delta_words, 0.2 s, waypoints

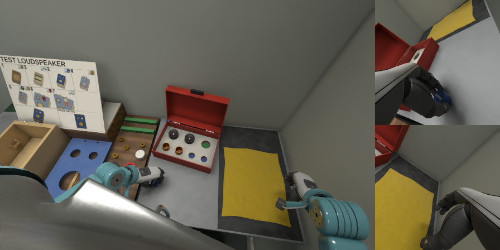R 324 566 155, 0 100 0, 44 0 90, 65, tips 15 7 124, 21 87 126, 4 87 125. L -135 689 229, 0 100 0, -85 0 -53, 24, tips 15 -27 125, 22 -66 126, 4 -65 126. Base. Head 24 53. Camera 720, 0 79 61, 100 0 0

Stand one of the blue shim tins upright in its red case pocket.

R right 0 ccw 1 open 1t500500500i500501499 L up 11 cw 1 close 16t501489496i499507497m500503498 B500500500 E500500
